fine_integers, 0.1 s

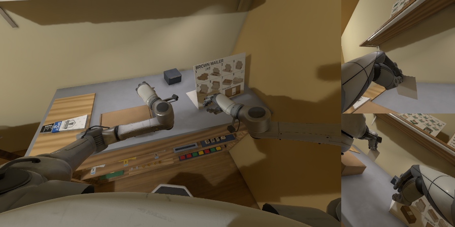R 547 -149 1012, 40 31 -86, 68 53 50, 12, tips 16 36 134, 25 64 135, 7 64 135, -11 65 131. L 616 185 1047, 71 31 -63, -31 -67 -68, 0, tips 18 -47 132, 25 -54 135, 6 -54 134, -11 -46 129. Base. Head 5 53. Camera 130 6 1492, 60 5 -80, 9 -100 0
54747,-14932,101230,12443,25446,6895,1175,1619,3634,13432,2502,6431,13498,682,6427,13544,-1106,6505,13142,61638,18490,104710,-22889,7653,-8402,0,1809,-4684,13238,2548,-5422,13495,574,-5385,13374,-1122,-4634,12923,0,0,0,891,9206

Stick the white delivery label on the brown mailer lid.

54705,-14948,101243,12448,25440,6892,1142,1635,3633,13436,2451,6366,13459,680,6427,13548,-1108,6499,13145,61598,18463,104735,-22879,7655,-8407,0,1609,-7187,12037,1912,-3228,12241,567,-4557,12862,-1117,-4700,12920,-737,30,989,914,9198
